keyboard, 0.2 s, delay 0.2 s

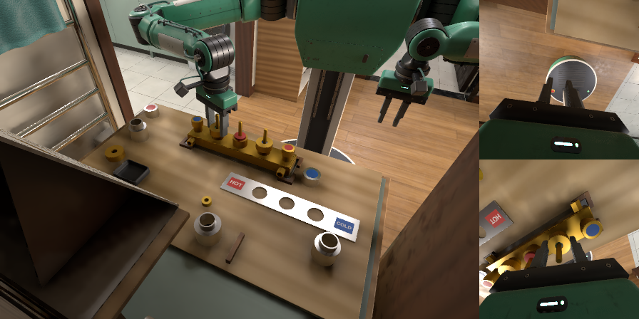R -57 481 618, -1 100 -2, -68 1 73, 43. L 399 442 609, 0 100 0, -90 0 43, 26. Camera 560, 1 70 72, 100 -1 0

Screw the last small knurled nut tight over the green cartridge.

R> e15 x7
